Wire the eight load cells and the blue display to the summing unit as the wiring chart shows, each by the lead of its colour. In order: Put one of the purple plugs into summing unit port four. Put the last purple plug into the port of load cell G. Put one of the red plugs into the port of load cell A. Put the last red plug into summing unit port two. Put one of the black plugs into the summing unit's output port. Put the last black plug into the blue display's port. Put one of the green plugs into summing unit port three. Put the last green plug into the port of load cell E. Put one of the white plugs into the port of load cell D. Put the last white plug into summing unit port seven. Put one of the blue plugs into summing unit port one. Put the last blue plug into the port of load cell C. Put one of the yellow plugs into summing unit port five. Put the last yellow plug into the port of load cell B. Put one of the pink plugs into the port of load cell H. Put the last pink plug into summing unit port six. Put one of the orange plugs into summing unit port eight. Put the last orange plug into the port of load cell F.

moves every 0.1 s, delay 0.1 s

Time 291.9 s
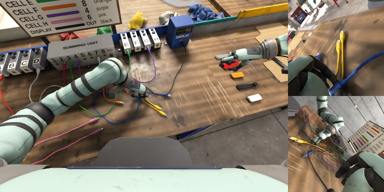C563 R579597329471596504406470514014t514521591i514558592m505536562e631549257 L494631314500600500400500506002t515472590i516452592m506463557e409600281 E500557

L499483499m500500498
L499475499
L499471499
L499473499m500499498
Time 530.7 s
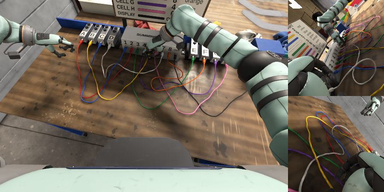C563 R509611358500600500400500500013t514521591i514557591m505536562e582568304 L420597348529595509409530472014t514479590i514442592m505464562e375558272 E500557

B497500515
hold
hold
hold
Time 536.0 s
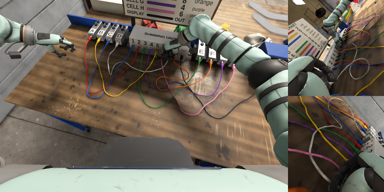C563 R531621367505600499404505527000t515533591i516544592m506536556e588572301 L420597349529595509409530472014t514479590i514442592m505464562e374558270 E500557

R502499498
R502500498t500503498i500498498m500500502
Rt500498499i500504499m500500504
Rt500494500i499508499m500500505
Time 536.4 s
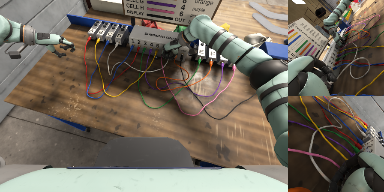C563 R531622366505600499404505527000t515532591i516544592m506536557e589571300 L420597349529595509409530472014t514479590i514442592m505464562e373558269 E500557

Rt500493500i499508500
Ri499507500
Ri499503500
hold
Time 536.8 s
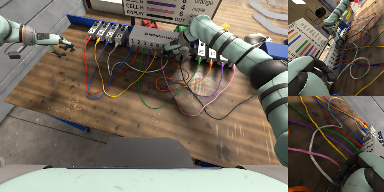C563 R531622365505600499404505527005t515527590i515552592m506536562e589571300 L420597348529595509409530472014t514479590i514442592m505464562e373558269 E500557

R500497498i500499500
R500488497
R500479494t500497500i500503500
R500476491501500502500t499496500i499505500
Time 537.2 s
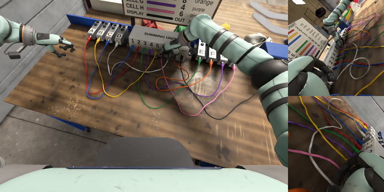C563 R531620365505600499404505527007t515525590i515553591m506536562e590571300 L420597348529595509409530472014t514479590i514442592m505464562e373558269 E500557

R499478489501500505500
R500487492
R501495496i500501500
Rt500499500
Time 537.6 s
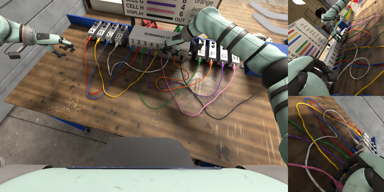C563 R530612362501600500404501527013t514522590i514558592m506536562e595568298 L420597348529595509409530472014t514479590i514442592m505464562e373558269 E500557

hold
R500499499
hold
hold
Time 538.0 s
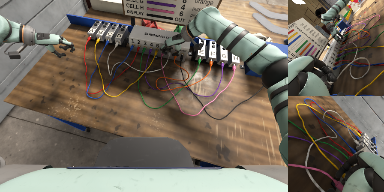C563 R530612362500600500404500527014t514521590i514558592m506536562e595568298 L420597348529595509409530472014t514479590i514442592m505464562e373558269 E500557

R500498499
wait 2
R501499499
hold
B501504500
B505516499
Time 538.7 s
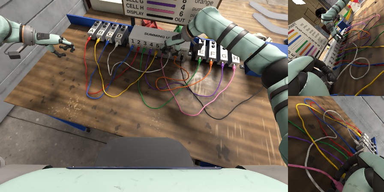C563 R530612362500600500404500527014t514521590i514558592m506536562e595568298 L420597348529595509409530472014t514479590i514442592m505464562e373558269 E500557

B509531499
B512542499
B513545498
B511540498
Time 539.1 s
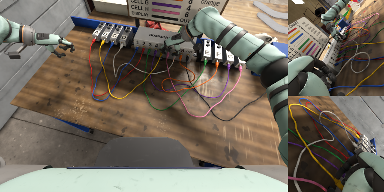C563 R528612362500600500404500527014t514521590i514558592m506536562e592568299 L419596349528595509409530472014t514479590i514442592m505464562e371558269 E500557

B508529499
hold
hold
hold
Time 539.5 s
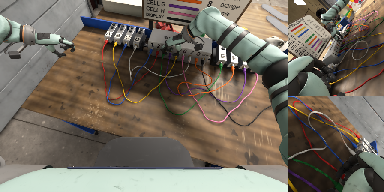C563 R532611361501600499404501527014t514521590i514558592m506536562e599568297 L422597348529595509409531472014t514479590i514442592m505464562e377557268 E500557

hold
hold
hold
hold
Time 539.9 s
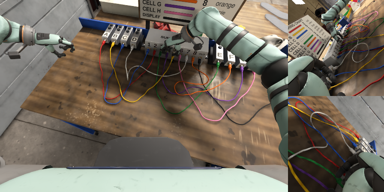C563 R529612362500600500404500527014t514521590i514558592m506536562e593568299 L419596348528595509409530472014t514479590i514442592m505464562e372558269 E500557

hold
hold
hold
R501499491
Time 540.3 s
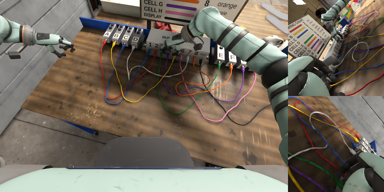C563 R530612362500600500404500527014t514521590i514558592m506536562e595568298 L420597348529595509409530472014t514479590i514442592m505464562e373558269 E500557

R500498483
R500498481500499500500
R501499482
R502499489
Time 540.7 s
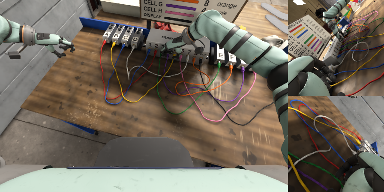C563 R530611356501600500404501527014t514521590i514558592m506536562e599568296 L420597348529595509409530472014t514479590i514442592m505464562e373558269 E500557

hold
hold
hold
R499501508500500499500t500503500i500497500
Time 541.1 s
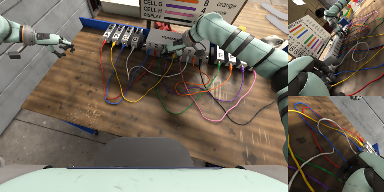C563 R530612354500600500404501526014t514521590i514558592m506536562e600568295 L420597348529595509409530472014t514479590i514442592m505464562e373558269 E500557

R498504517500500498500t500502499i500498499
R497507521499500497500t501509497i502492497m500500499
R497510520t500503500i500497500m500500501
R498511514500500498500t501506498i501494498m500500499
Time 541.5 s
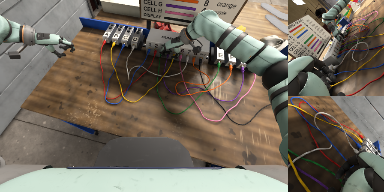C563 R529614360503600498404503526009t514524590i515555591m506536562e594569298 L420597348529595509409530472014t514479590i514442592m505464562e373558269 E500557

R500511506t500497502i499501502m500500501
R501511501t501500500i500497500
R502511500t500506498i501493497m500500498
R502507500501500500500t500499501i500502501m499500500
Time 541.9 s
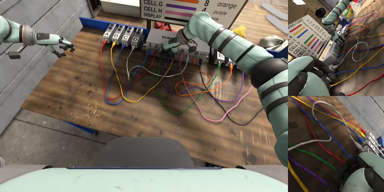C563 R529619364505600498404505526005t515526590i515552591m506536562e589571300 L420597348529595509409530472014t514479590i514442592m505464562e373558268 E500557

hold
hold
Rt500502501i500498501m500500501
Rt500505500i500495500
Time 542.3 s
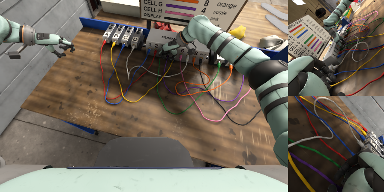C563 R529622365505600499404505526006t515526590i515553592m505536562e588572300 L420597348529595509409530472014t514479590i514442592m505464562e373558269 E500557

hold
Rt500504500i501495500
Rt500503500i501495500
Ri501495500
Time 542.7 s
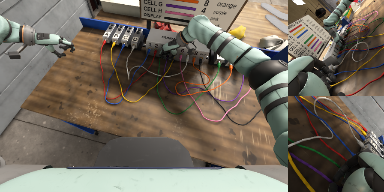C563 R529622365505600499404505526000t515531590i515548592m505536562e589572300 L420597348529595509409530472014t514479590i514442592m505464562e373558269 E500557

Rt500503500i501495499
Rt500504500i501495499
Rt500505499i501495498
Rt500504498i500495497
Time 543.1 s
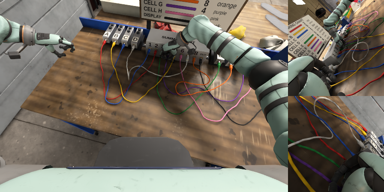C563 R529622365505600499404505526000t515532592i517545593m505536562e589572300 L420597348529595509409530472014t514479590i514442592m505464562e373558269 E500557

Rt501512492i502487491m500500498
Rt503519486i504481484m500500497
Rt504522484i505479482
R502498503i505480482m500500497
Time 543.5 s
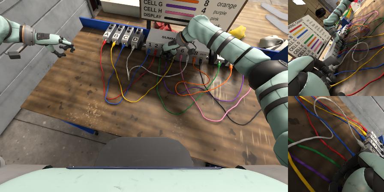C563 R529622365505600499404505526000t515533591i516544593m505536560e589572300 L420597348529595509409530472014t514479590i514442592m505464562e373558269 E500557

R503498507m500500497
R503498506t504521485i505481483
Rt503518487i504483486m500500497
Rt502516490i503485489
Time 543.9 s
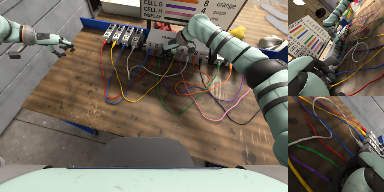C563 R529621367505600499404505526000t515533591i516544593m505536557e587572302 L420597349529595509409530472014t514479590i514442592m505464562e373558270 E500557

Rt502513492i503488491
Rm500501499
R503500501i503487491m500501500
R502500498
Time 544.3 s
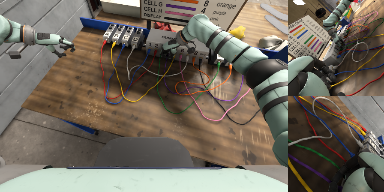C563 R529621367505600499404505526000t515532591i516544593m505537555e587572302 L420597349529595509409530472014t514479590i514442592m505464562e374558270 E500557

Rt501509494i502492493m500500502
R502499499t500500497i500502497
Rt500494500i499508499m500498504
Rt500493500i499509499m500499504
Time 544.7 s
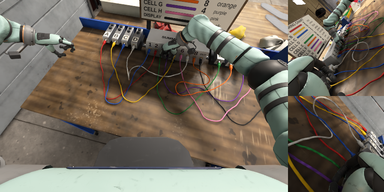C563 R529621365505600499404505526000t515532590i516545591m505537557e588572300 L420597348529595509409530472014t514479590i514442592m505464562e373558269 E500557

Rt500493501i499509501
Rt500497500i500504500m500500502
Ri500500501m500500502
R501497498m500501502
